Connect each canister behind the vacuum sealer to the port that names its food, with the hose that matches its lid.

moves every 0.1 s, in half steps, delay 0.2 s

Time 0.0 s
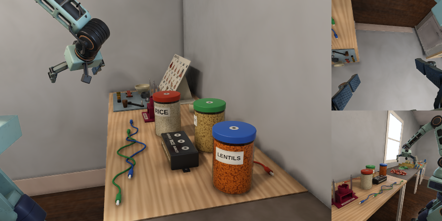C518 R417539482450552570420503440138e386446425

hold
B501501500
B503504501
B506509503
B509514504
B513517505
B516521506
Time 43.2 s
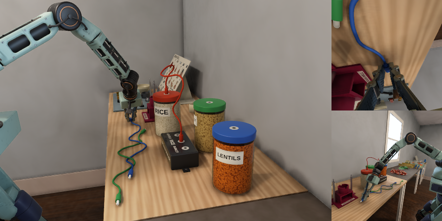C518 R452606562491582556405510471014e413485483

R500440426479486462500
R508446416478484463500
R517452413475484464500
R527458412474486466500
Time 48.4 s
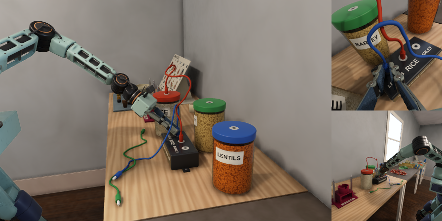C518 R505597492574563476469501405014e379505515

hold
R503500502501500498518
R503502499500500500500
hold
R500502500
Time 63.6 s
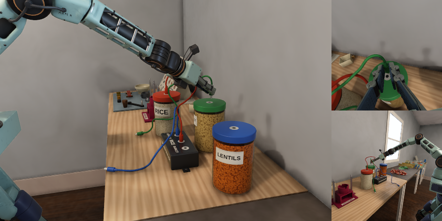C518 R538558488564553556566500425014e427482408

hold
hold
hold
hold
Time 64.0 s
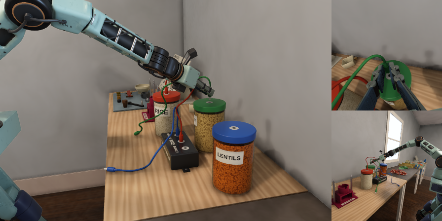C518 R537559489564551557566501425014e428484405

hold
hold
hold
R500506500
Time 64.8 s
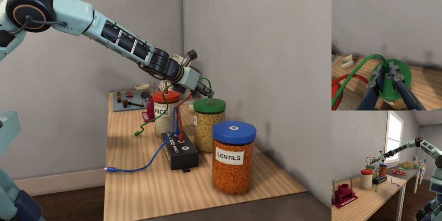C518 R537561489564551557566501425014e429486404

R500512500
R500512500
hold
hold
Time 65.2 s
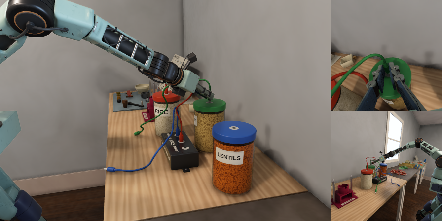C518 R537562488565551557566500425014e429488403

hold
R500520500
R503530499498500503500
R503534499497500505500
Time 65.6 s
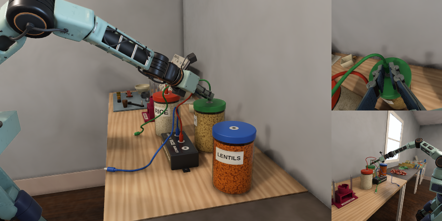C518 R537563488565551557566500425014e429489402

R503540499496500507500
R503544499495500509500
R504544498
hold
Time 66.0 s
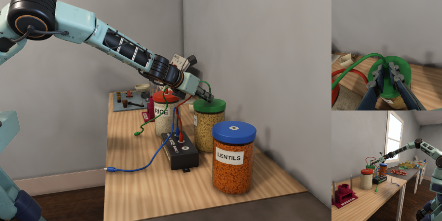C518 R537565488564551557566501425014e430490403

hold
R501530498497502505500
R500518500498502503500
R500506500499500502500
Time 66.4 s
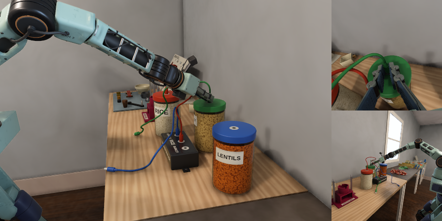C518 R537565488564551557566501425014e430490402

R499496502500498500500
R499494502
hold
R499494502501500498500
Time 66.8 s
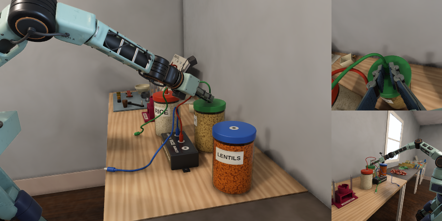C518 R537565488564551558566501425014e430490401

hold
hold
R500496500500500500518
R500500500
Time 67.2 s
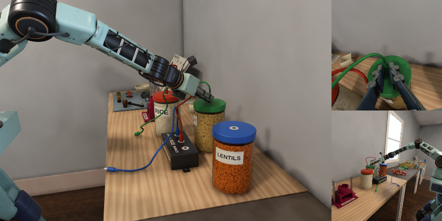C518 R537565488564551557566501425014e430490401

hold
hold
hold
hold
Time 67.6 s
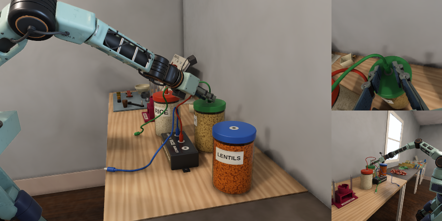C518 R537564489564551557566501425033e430490402

R500502500
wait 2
R495498492502500501506
R488494481501500503500
R480488460501500510500
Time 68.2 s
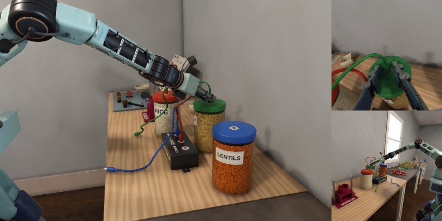C518 R537565488564551558566501425033e430490401

R471484443501502517500e462430517
R463482426503504530500e456410546
R457480416502506539500e456412562
R450484409501508545500
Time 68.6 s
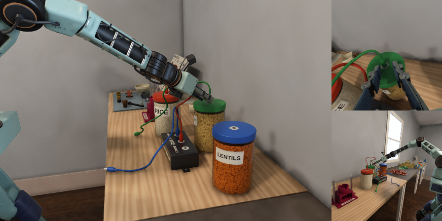C518 R532562479560556558565508424033e422477404

R441492411500508547500
R432502419497510547500
R424512429496510546500
R418520442496512546500
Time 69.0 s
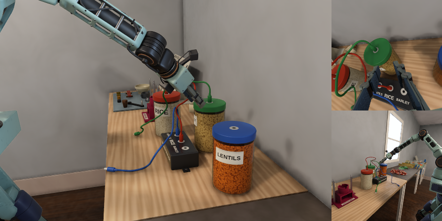C518 R520560459542572555554529421039e415465412

R413528450493514547500
R410536463491514546500
R410540472489514545500
R411546481487514546500
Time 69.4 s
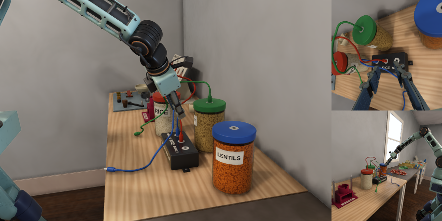C518 R502564447521584549533541415039e411462416

R408550489485514545500
R410556498483514544500
R415558502483516541500
R418562509480516542500
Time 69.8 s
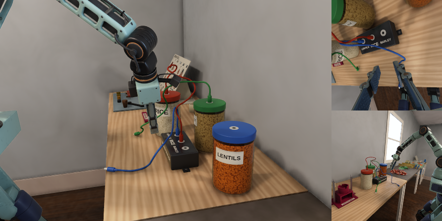C518 R482574444498591540510540409039e412461421

R419564514478516540500
R424566518476516537500
R430566519475516534500
R442562519475514534500
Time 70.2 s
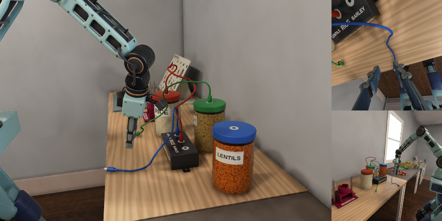C518 R464588446474592528487526404039e418466430

R455556517477514531500
R471542513483510520500
R486522508491504511500
R493510503494502506500
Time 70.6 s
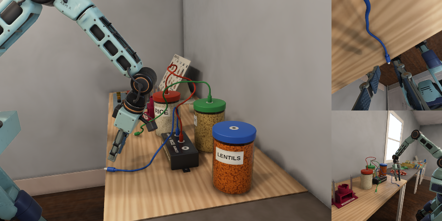C518 R453601450455588516472504404039e426475439

hold
hold
hold
R503506499501500498491
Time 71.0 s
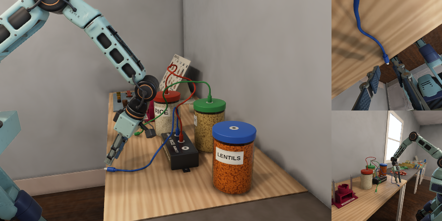C518 R452603450452587514471499404039e427477440

R504516498
R502526497
R500532496501500498500
R497530498
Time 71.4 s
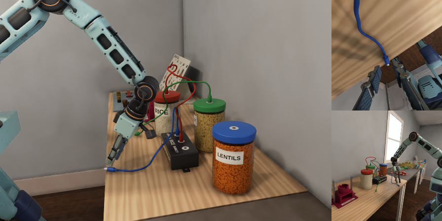C518 R452605450453587514471500404030e429479440

R495524501
R495520501
R496512500
R498504499
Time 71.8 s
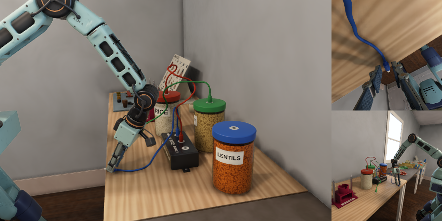C518 R452611450453587514471500404030e431482440

R500502500
R500500500500500500471
R500500500
hold
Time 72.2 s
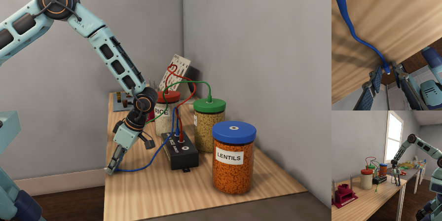C518 R451612450453587514471500404030e431482440

hold
hold
hold
hold
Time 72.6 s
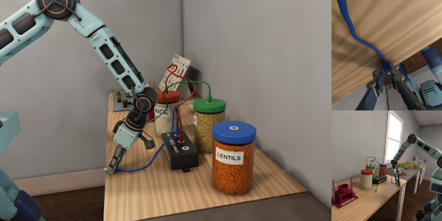C518 R451612450453587514471500404015e431482440

hold
R503492499501500498500
R505482499499500495500
R514464497499500486500
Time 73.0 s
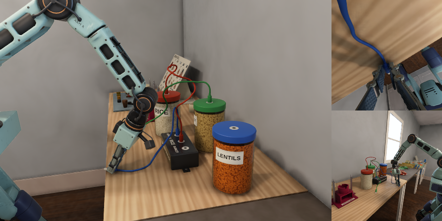C518 R451612450454587515471501404015e430482440

R522448495498498476500
R539430489498496468500
R553422485497496466500
R564420482498496464500
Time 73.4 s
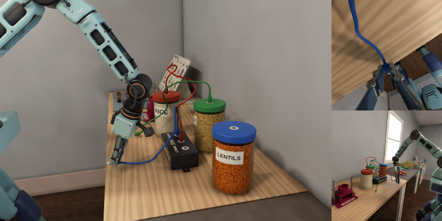C518 R456601448469594513473505404015e421469439

R571422482498496464500
R575426480497498466500
R581430478496498465500
R583434478497496463500
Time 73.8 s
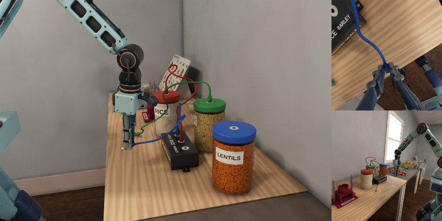C518 R471584444495599511477510403015e409458437

R583438478495496462500
R583442478495496462500
R585446479494496464500
R589452476494498464500
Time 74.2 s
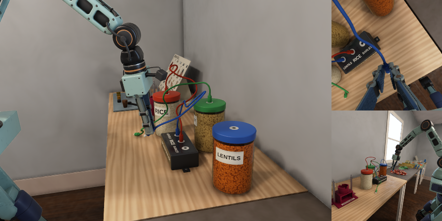C518 R489570440522597508483512402015e402453436

R592456476494498464500
R592462476492498463500
R592466476492498463500
R592474476492498463500
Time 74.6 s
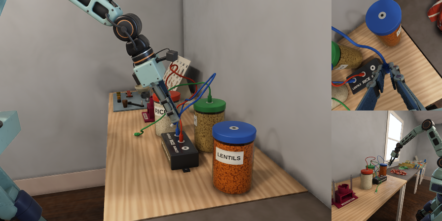C518 R509560434547588504488510401015e402453435

R595480473492498463500
R594488475492498463500
R588498478491498464500
R572508480491500464500
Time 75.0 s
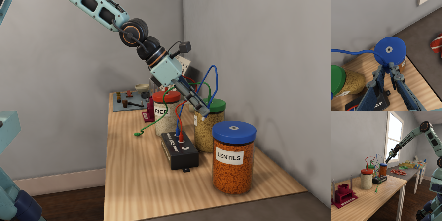C518 R530555429569572500493507401015e408457432

R553516485492500467500
R530518492496500476500
R514516497497500486500
hold
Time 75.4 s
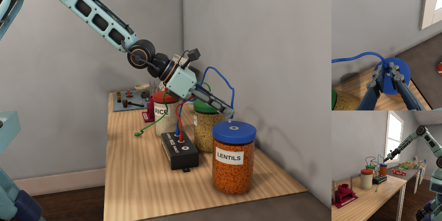C518 R542557426584555497494503400015e416464428

R502502501
hold
hold
hold
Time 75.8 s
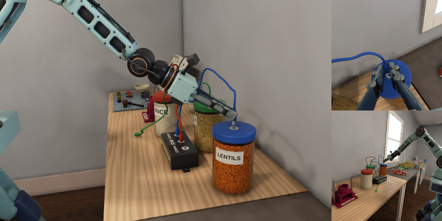C518 R543558426585553496494502400015e417465428

hold
R501506498501500498500
R503514499
R503518499
R500516500
